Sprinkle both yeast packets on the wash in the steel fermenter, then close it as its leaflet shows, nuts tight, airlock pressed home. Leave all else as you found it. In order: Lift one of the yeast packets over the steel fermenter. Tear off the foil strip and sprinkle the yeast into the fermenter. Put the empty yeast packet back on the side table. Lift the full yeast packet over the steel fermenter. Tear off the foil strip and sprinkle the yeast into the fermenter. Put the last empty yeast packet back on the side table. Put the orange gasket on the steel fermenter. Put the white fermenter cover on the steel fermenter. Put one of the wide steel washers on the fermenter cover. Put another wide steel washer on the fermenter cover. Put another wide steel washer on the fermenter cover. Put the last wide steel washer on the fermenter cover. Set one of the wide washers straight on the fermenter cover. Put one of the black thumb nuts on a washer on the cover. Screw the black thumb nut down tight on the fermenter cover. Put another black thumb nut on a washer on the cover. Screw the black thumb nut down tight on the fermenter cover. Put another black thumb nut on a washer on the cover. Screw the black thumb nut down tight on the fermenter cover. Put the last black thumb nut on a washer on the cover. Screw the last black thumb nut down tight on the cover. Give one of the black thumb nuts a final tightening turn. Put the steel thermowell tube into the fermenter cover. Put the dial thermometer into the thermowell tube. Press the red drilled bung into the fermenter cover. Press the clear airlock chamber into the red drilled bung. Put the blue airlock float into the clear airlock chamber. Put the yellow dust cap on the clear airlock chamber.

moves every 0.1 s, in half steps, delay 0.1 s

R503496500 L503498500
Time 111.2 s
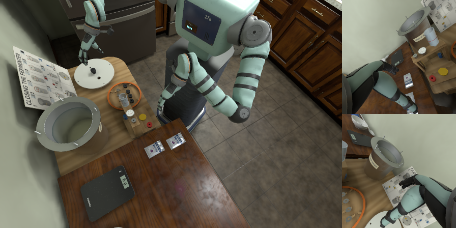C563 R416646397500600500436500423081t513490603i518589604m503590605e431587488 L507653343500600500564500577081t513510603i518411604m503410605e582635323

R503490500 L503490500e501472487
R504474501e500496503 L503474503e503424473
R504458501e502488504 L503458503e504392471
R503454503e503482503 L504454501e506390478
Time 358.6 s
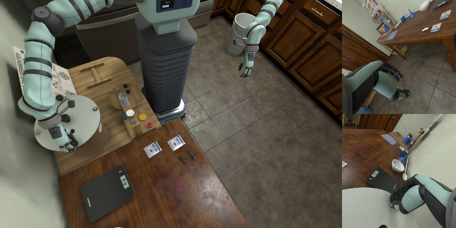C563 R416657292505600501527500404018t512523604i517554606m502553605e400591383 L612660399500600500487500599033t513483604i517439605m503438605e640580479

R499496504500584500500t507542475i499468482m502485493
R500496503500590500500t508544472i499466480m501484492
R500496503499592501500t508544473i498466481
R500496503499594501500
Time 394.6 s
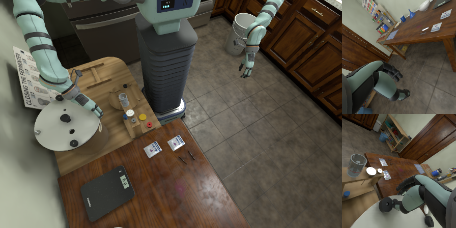C563 R430655328500600500582500443025t508529601i518567605m503567605e389575400 L612660398500600500487500599033t513483604i517439605m503438605e640580479

R483496533t505476503
R488494519t510484502
R497496506t507499501
Rt505506500
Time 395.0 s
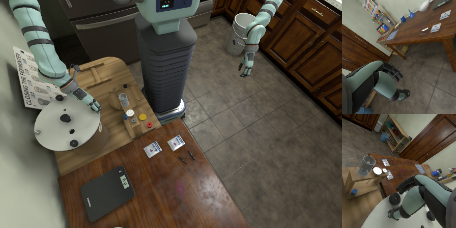C563 R427655334500600500582500443049t508505604i518567605m503567605e388571403 L612660399500600500487500599033t513483604i517439605m503438605e640580479

Rt503508500
hold
hold
hold
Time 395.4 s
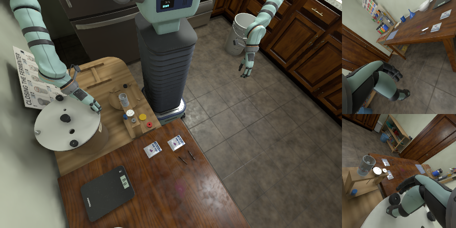C563 R427656333500600501582500443043t512511604i518567605m503567605e388572402 L612660399500600500487500599033t513483604i517439605m503438605e640580479

hold
R499496504
hold
R500498503
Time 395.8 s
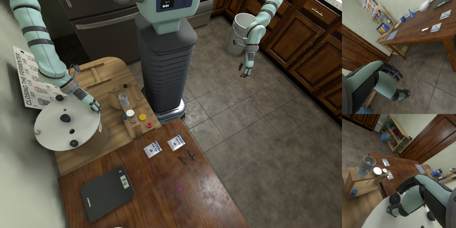C563 R427655334500600500583500444043t513511604i518567605m503567605e388572403 L612660399500600500487500599033t513483604i517439605m503438605e640580479

hold
hold
hold
R508498494
R518502486
